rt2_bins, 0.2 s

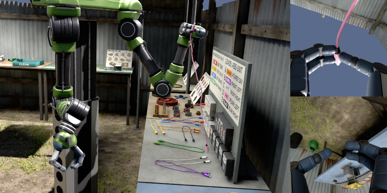R 370 -419 194, 26 -4 -97, 17 99 0, 24, tips 0 -21 130, 12 20 130, -12 20 130. L 503 188 735, 34 -93 11, 93 32 -16, 4, tips 0 9 126, 12 -12 130, -12 -12 131. Base. Camera 1263 -1083 766, -61 76 -24, 77 64 5

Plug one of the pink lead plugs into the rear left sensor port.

0 128 128 128 128 128 128 206 128 128 128 128 128 128 128 128 128 128 128 128 128 128 128 255 128 128 128 128 128 128 128 128 128 128 128 128
